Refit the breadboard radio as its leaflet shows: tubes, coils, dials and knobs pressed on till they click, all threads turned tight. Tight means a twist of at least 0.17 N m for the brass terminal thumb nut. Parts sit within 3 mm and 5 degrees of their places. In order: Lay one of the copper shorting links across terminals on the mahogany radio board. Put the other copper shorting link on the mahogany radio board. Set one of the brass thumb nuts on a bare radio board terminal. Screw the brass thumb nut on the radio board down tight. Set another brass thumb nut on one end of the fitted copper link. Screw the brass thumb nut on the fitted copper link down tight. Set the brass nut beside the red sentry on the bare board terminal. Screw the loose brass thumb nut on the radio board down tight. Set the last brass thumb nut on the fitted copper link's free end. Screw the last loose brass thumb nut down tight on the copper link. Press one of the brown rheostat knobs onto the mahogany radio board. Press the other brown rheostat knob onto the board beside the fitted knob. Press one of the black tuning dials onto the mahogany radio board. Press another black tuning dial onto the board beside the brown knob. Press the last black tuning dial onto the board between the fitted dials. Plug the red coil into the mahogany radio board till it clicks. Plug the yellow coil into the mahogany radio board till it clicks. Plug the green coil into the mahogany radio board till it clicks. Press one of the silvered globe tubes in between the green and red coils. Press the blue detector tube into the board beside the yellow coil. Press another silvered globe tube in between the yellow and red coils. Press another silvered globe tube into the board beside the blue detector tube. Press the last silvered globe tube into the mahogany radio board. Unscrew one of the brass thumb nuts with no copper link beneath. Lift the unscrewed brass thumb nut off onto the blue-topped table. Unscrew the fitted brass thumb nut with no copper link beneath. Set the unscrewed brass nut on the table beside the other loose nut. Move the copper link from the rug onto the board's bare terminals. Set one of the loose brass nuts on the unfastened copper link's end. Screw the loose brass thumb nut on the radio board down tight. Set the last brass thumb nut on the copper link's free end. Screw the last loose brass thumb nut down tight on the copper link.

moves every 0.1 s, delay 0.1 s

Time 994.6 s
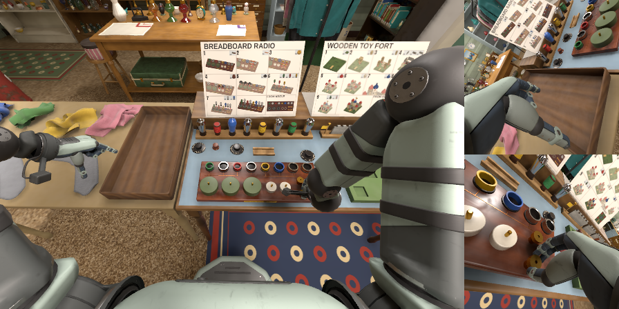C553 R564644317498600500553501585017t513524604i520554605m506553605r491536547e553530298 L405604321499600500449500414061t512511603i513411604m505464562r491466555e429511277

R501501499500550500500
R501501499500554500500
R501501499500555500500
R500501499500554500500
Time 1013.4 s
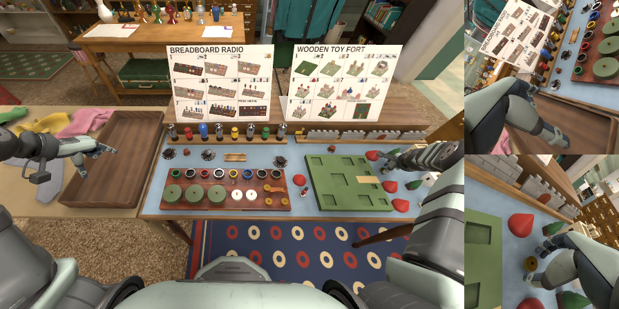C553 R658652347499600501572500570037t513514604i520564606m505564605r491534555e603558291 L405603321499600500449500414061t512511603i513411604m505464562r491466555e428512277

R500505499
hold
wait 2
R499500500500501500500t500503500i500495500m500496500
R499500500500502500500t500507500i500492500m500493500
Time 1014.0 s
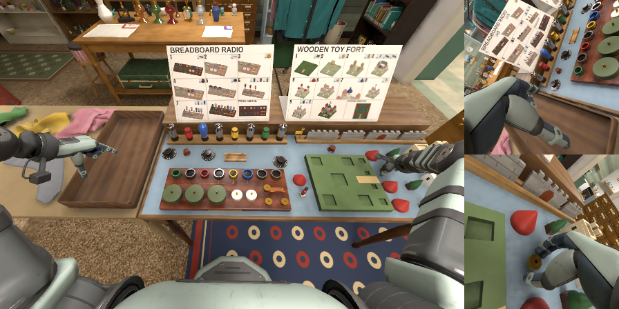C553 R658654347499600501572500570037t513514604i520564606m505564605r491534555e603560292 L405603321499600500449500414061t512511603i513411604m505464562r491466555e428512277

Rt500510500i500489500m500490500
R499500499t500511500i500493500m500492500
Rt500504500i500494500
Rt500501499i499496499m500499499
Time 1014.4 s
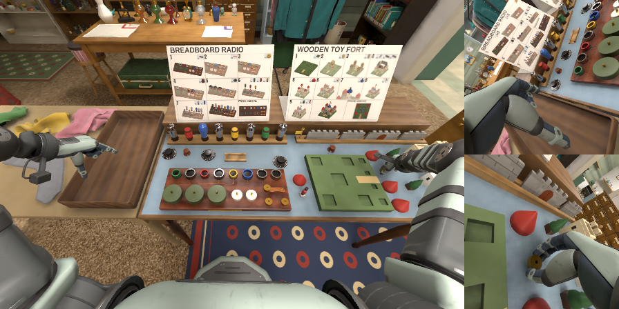C553 R658654347499600501573500568020t512523605i521555606m505555606r491534555e602559292 L405603321499600500449500414061t512511603i513411604m505464562r491466555e428512277

Rt501507498i499493498m500496498r500500499
Rt502514496i498492497m500494498r500500497
Rt502517495i498492497m500494498
R500498499t502517495i498490497m500494498
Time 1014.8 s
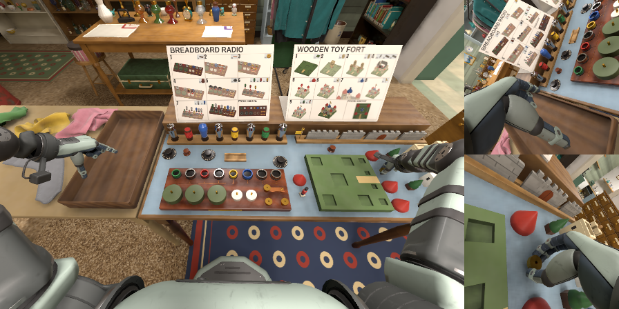C553 R658654347499600501573500568019t512522604i520553606m505553605r491534554e602560292 L405603321499600500449500414061t512511603i513411604m505464562r491466555e428512277

R499489499500497500500t502514496i499491497m500496498r500500498
R497478498500492500500t501511497i499492498m500497499r500500498
R488470496500486500500r500500498
R477466493500480500500r500500498
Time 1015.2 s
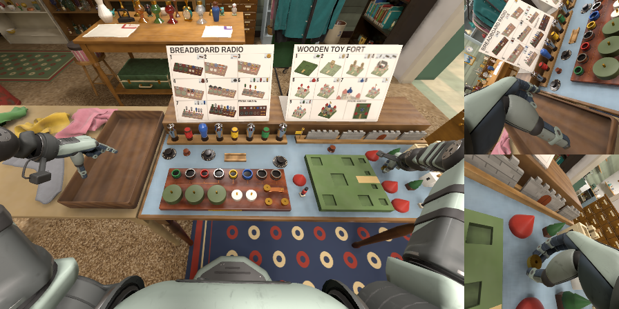C553 R657648347499600501567500574018t512523604i520554606m506553605r491534551e603552289 L405603321499600500449500414061t512511603i513411604m505464562r491466555e428511277

R465469491500476500500r500501498
R457475488500474500500t502513497i499491497m499495498r500501498
R451482487500473500500t502514496i498490497r500501498
R449487487500473500500t503516496i498489497m500494498
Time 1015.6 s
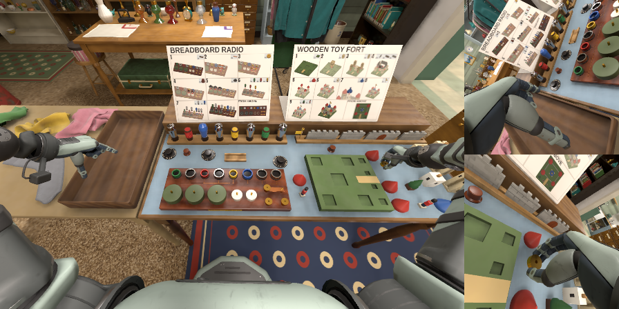C553 R644637344499600501542499591018t512523604i520554606m505553605r491535549e600540286 L405603321499600500449500414061t512511603i513411604m505464562r491466555e428512277

R448491486500473501500t503516495r500501499
R448494486500474501500r500501499
R447496486500473501500
R448498486500473500500
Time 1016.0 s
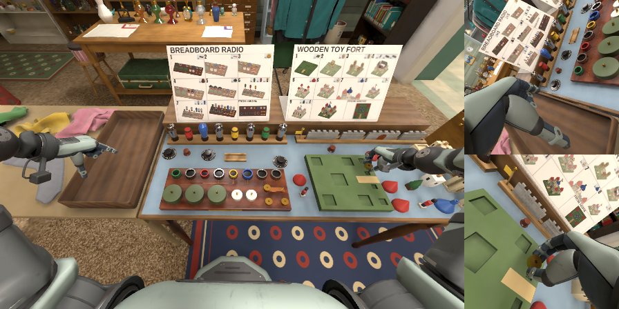C553 R622632338499600502504498600017t513524604i520554606m505553605r491536547e595530283 L405603321499600500449500414061t512511603i513411604m505464562r491466555e428512277

R447499486500473500500
R447500486499474500500
R447501486499473501500t502513496i498490496m500496498
R447501486500473501500t502514496i498489496m499495498
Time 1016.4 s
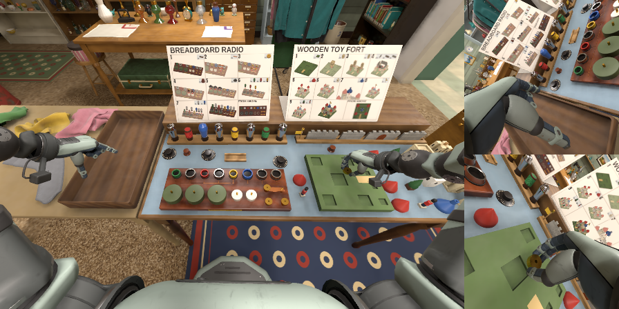C553 R600631333499600501466498594017t513524604i520554606m505553605r491536547e590526284 L405603321499600500449500414061t512511603i513411604m505464562r491466555e428512277

R448502486500474500500t502513496i498490497m499496498
R448503486500474500500t501512497i499491498m500497499
R452504487499476500500t501511497
R457504489499478501500
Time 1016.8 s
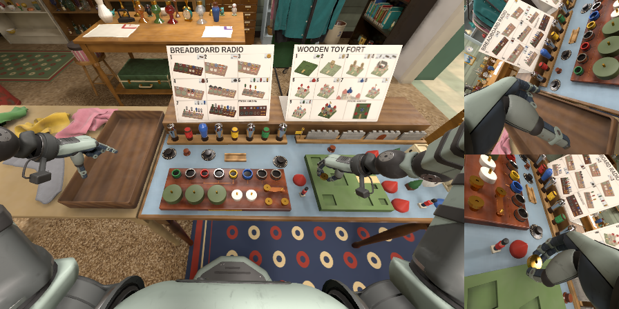C553 R575631326499600501430498571018t513523604i520554606m505553605r491536547e580524288 L405603321499600500449500414061t512511603i513411604m505464562r491466555e428512277

R466503491500482501500
R475502493500487500500
R486502495500493500500t502511497
R495501497
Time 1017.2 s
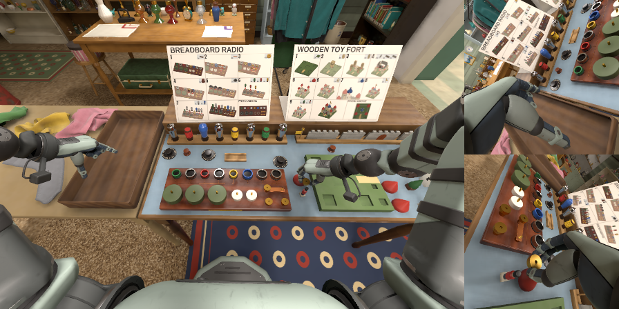C553 R563632323499600501416498554018t512523604i521554606m505553605r491536547e575524290 L405603321499600500449500414061t512511603i513411604m505464562r491466555e428512277

hold
hold
hold
hold
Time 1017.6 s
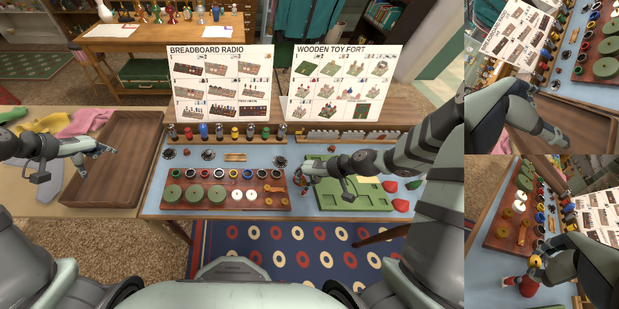C553 R561632323499600501415498552018t512523604i521554606m505553605r491536547e575524290 L405603321499600500449500414061t512511603i513411604m505464562r491466555e428512277

B500504500
B500516500
B500530500
B500536500
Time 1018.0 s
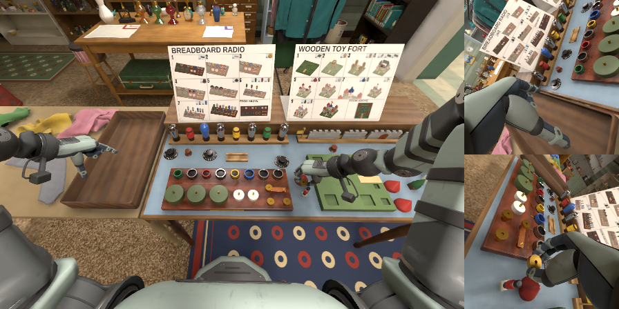C553 R561633323498600501415498552018t512523604i521554606m505553605r491536547e573524290 L404603321499600500449499414061t512511603i513411604m505464562r491466555e426512277

B500532500
B500519500
hold
hold
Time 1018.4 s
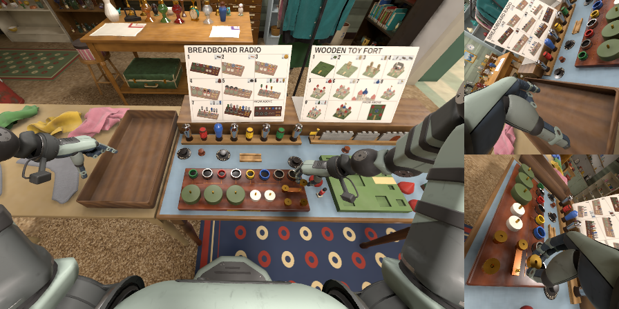C553 R562632323499600501415499552018t512523604i521554606m505553605r491536547e577524290 L405604321500600500449500414061t512511603i513411604m505464562r491466555e431512277

hold
hold
hold
hold
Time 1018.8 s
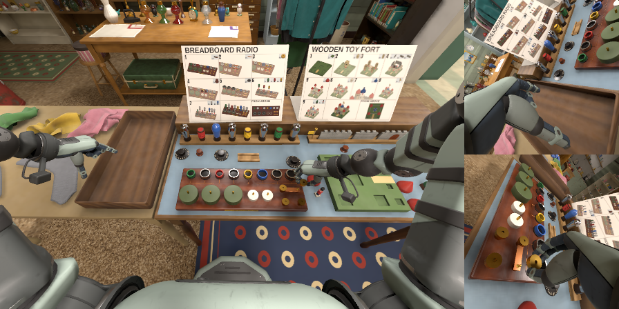C553 R561632323499600501415498552018t512523604i521554606m505553605r491536547e575524290 L405603321499600500449500414061t512511603i513411604m505464562r491466555e428511277

hold
R501507499
R500513499
R500515499
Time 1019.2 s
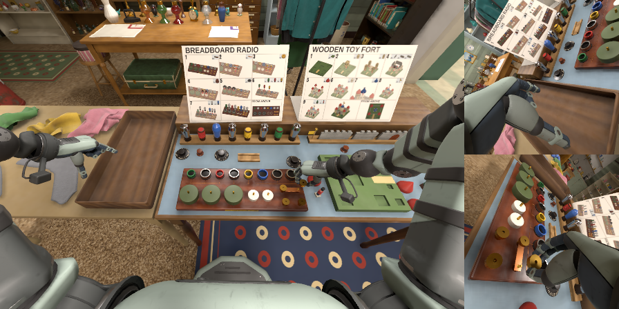C553 R561634323499600501415498552018t512523604i521554606m505553605r491536547e575525291 L405603321499600500449500414061t512511603i513411604m505464562r491466555e428512277

R501513499500499500500
R501508499
hold
Rt503511497i498491497m500497499
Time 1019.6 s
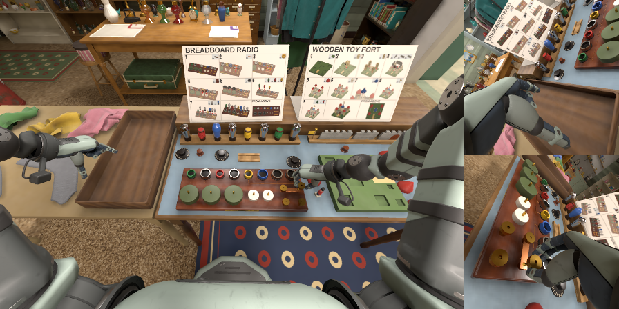C553 R562638323499600501414498552018t512523604i521554606m505553605r491536547e577529293 L405603321499600500449500414061t512511603i513411604m505464562r491466555e428512277

hold
R500502499
R499505500
R498509500
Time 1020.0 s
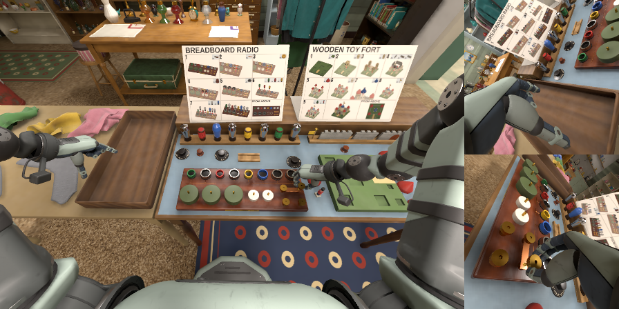C553 R561639323499600501414498552018t513523604i520554606m505553605r491536547e577529294 L405603321499600500449500414061t512511603i513411604m505464562r491466555e428512277

R499510500
R500509500
R500507499
R500506499
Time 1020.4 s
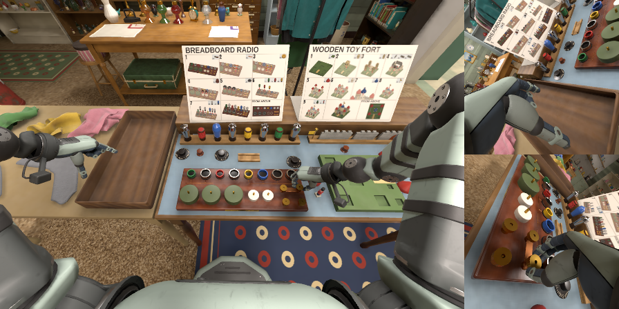C553 R561642323499600501414499552018t514523604i520554606m505553605r491536547e577532295 L405603321499600500449500414061t512511603i513411604m505464562r491466555e428512277

R500504499
hold
Rt501512497
Rm500498499
R500500499500504500500t502513497i498490497m500497499
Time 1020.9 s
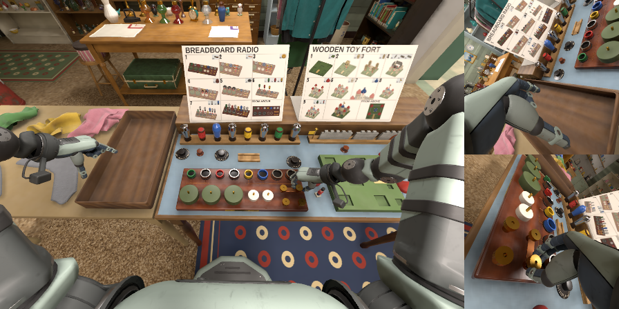C553 R561643323499600501414498552018t513523604i520554606m505553605r491536547e577533296 L405603321499600500449500414061t512511603i513411604m505464562r491466555e428512277

R500500499500523500500
R500500498500543500500t502514497
R500500498500553500500
R500501498500553500500t503516495i498489496m500496498e473489501
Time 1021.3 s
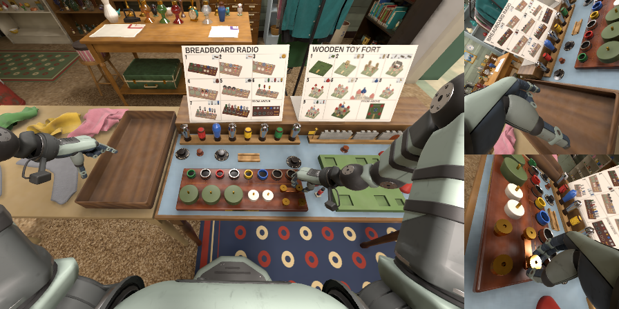C553 R561643323499600500435499576018t512523604i520553606m505553605r491536547e577531295 L405603321499600500449500414061t512511603i513411604m505464562r491466555e428512277

R501501498500545500500t504517495i498488496m500494498e472489501
R501501498500538500500t505519494m499493497e472490500
R501501498500533499500m499492497e467493501
R500501498500532499500i498487496e460497503
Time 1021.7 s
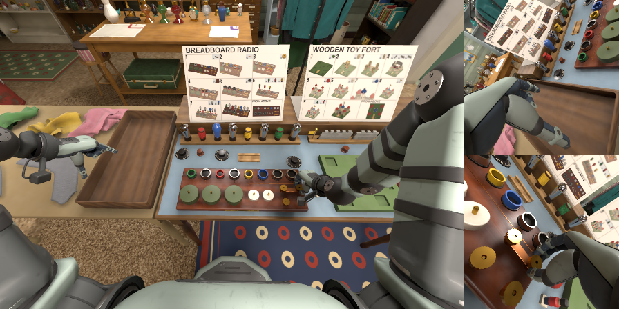C553 R561643322498600500496500600017t512524604i520553606m505554605r491536547e567527295 L405604321500600500449500414061t512511603i513411604m505464562r491466555e428511277

R500500498500532499500t504518494e454501504
R500501498500532500500e457504504
R500501499500533500500e466506503
R500501499500541499500
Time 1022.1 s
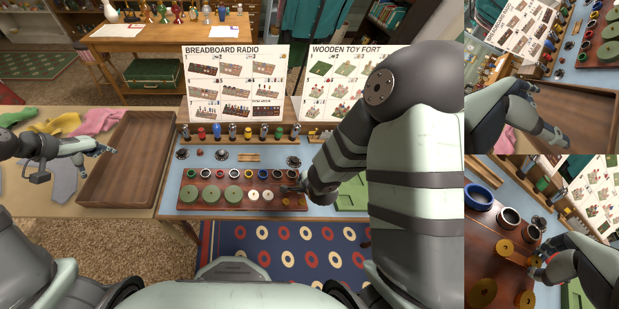C553 R561643322498600500540500592017t513524604i521554606m505553605r491536547e551527296 L405604321499600500449500414061t512511603i513411604m505464562r491466555e428511277

R500501499500551499500e472508501
R499500499500556499500e493509504
R500501499500556500500
R500501499500556501500
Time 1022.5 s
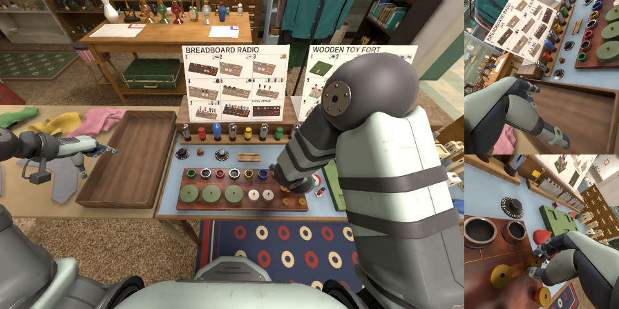C553 R562643322499600501589501546017t513524604i521554606m505553605r491536547e541531298 L405604321500600500449500414061t512511603i513411604m505464562r491466555e429511277

R499500499500556500500
R499501499499556500500
R499501499499555501500
R499501499500555501500
